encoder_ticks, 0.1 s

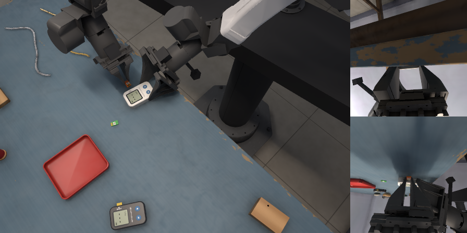R joints 1 24 115 30 53 -69, 422 -225 23, 15 60 -79, -96 27 2, 11. L joints 62 49 100 -30 127 18, 406 -158 11, 86 -34 -39, 37 93 1, 49. Camera 609 123 623, -28 -26 -92, -62 78 -3
2058,2318,3358,2389,2654,1258,11,2754,2605,3190,1702,3491,2253,49

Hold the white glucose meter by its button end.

2059,2318,3358,2383,2653,1258,1,2754,2605,3190,1702,3491,2253,39
